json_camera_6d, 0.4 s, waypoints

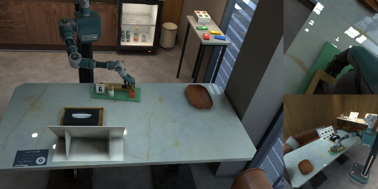R -108 -58 2053, -19 75 63, 98 17 10, 12, tips 15 33 124, 24 60 125, 6 60 124, -10 40 62, -21 39 56. Base. Camera 2065, 9 -77 -64
{"arm": {"position": [-0.108, -0.058, 2.053], "rotation": [0.029, -0.637, 0.770, 0.981, 0.167, 0.101], "gripper": 0.012, "thumb": [0.015, 0.033, 0.124], "index": [0.024, 0.060, 0.125], "middle": [0.006, 0.060, 0.124], "ring": [-0.010, 0.040, 0.062], "little": [-0.021, 0.039, 0.056]}, "base": [0.000, 0.000, 0.000]}

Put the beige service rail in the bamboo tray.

{"arm": {"position": [-0.108, -0.064, 2.048], "rotation": [0.029, -0.636, 0.771, 0.979, 0.176, 0.108], "gripper": 0.000, "thumb": [0.018, 0.061, 0.112], "index": [0.021, 0.045, 0.119], "middle": [0.005, 0.048, 0.119], "ring": [-0.009, 0.040, 0.058], "little": [-0.020, 0.039, 0.053]}, "base": [0.000, 0.000, 0.000]}
